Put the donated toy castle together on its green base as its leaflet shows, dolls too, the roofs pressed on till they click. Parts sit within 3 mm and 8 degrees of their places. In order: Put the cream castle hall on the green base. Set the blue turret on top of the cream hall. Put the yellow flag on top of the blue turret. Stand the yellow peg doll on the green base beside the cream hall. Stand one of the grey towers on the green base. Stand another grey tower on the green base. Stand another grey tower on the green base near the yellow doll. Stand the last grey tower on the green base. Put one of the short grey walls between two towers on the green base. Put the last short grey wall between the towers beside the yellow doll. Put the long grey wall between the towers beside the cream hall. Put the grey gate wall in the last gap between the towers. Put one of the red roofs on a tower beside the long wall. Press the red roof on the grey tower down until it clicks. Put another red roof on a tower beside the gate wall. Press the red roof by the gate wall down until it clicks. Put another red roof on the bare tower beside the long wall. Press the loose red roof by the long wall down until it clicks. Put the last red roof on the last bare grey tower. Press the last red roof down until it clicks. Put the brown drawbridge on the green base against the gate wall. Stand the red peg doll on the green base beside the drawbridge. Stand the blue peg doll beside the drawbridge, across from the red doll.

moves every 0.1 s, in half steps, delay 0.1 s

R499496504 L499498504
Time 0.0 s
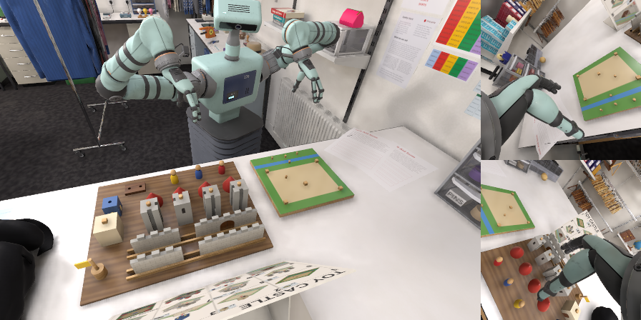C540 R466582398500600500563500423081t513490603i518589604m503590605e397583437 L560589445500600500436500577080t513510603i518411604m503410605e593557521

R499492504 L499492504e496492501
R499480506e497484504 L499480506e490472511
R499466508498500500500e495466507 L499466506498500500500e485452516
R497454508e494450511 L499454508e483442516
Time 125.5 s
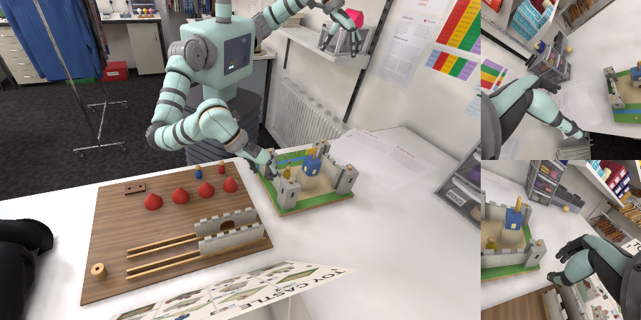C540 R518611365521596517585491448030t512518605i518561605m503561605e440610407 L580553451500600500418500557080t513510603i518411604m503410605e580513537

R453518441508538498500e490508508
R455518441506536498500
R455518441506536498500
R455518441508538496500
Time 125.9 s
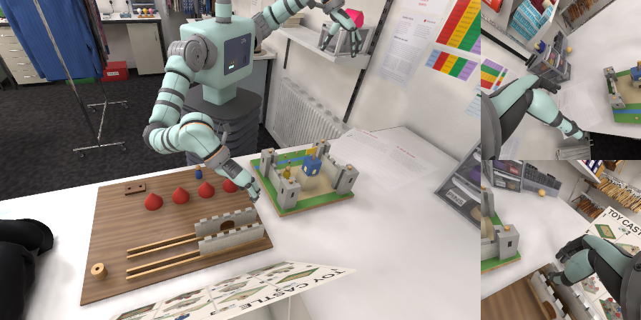C540 R509614353527595517570493429030t512518605i518561605m503561605e438611409 L580553451500600500418500557080t513510603i518411604m503410605e580513537

R455522443508538496500
R457528445508536498500
R465538457506532498500
R474544470504528500500e512518510
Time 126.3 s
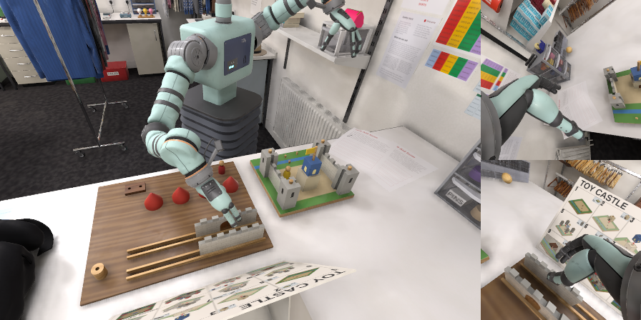C540 R499620340534593515547497412030t512518605i518561605m503561605e437611409 L580553451500600500418500557080t513510603i518411604m503410605e580513537

R486538486502516500500
R496524498
R500512502
hold
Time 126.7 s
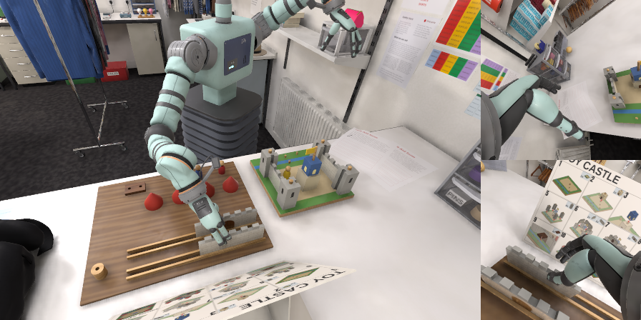C540 R495629333537592513532500405030t512518605i518561605m503561605e438614411 L580553451500600500418500557080t513510603i518411604m503410605e580513537

hold
R500496504
R500498504t501504500i500497500m500498500
R500504504t501506500i500495500m500496500
R500512504i500495500m500496500
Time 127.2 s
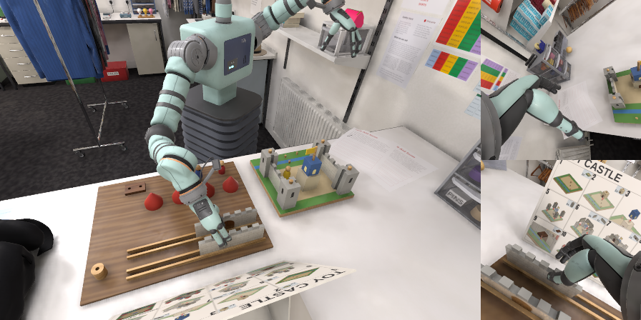C540 R495630333537592513532500405027t513520605i518559605m503560605e438615411 L580553451500600500418500557080t513510603i518411604m503410605e580513537

R500524504500502500500t500505500i500495500m500496500
R500530502t500504500i500495500m500496500
R498524502t500504500i500495500m500496500
R498512504t500504500i500494500m500496500
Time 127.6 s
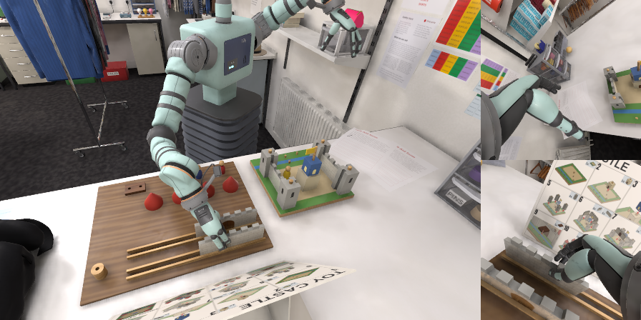C540 R495635333537592512532500405017t513525605i518554605m504555605e438617412 L580553451500600500418500557080t513510603i518411604m503410605e580513537

R498504504t500505500m500496500
Rm500496500
Rt500503499i500497499m500499500
Rt500509496i500492497m500499499
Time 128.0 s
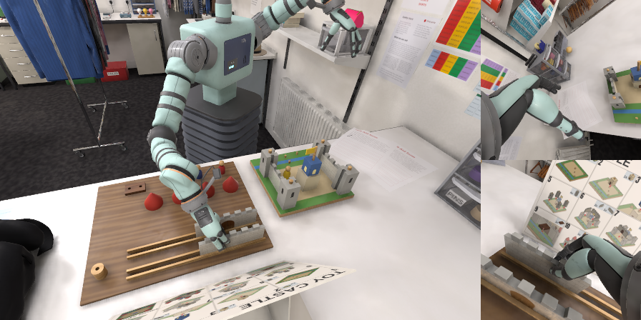C540 R495637333537592512532500405008t513529605i518549606m504550605e438617413 L580553451500600500418500557080t513510603i518411604m503410605e580513537

Rt501516494i499488495m500497498
Rt501514495i499490496
Rt501516494i499488495
Rm500497499
R500494502t502517494i499487495m500496499
